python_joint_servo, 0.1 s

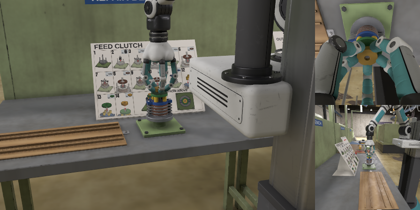R joints -25 29 113 1 38 169, 498 209 145, -1 0 -100, -81 -59 0, 29, tips 0 -21 145, 20 -7 146, 13 19 146, -14 19 147, -21 -8 146. Torso joints 755. Base. Camera -495 430 406, 93 -20 -30, -21 -98 -1
arm.servo_j([-0.440, 0.504, 1.976, 0.011, 0.663, 2.947])
arm.gripper.move(0.029)
arm.move_thumb(0.000, -0.021, 0.145)
arm.move_index(0.020, -0.007, 0.146)
arm.move_middle(0.013, 0.019, 0.146)
arm.move_ring(-0.014, 0.019, 0.147)
arm.move_little(-0.021, -0.008, 0.146)
torso.move(0.755)
base.move(0.000, 0.000, 0.000)

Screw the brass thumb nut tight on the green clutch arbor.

arm.servo_j([-0.442, 0.501, 1.978, 0.002, 0.666, 2.945])
arm.gripper.move(0.014)
arm.move_thumb(0.000, 0.000, 0.132)
arm.move_index(-0.009, 0.006, 0.124)
arm.move_middle(-0.005, -0.008, 0.124)
arm.move_ring(0.003, -0.009, 0.125)
arm.move_little(0.008, 0.006, 0.125)
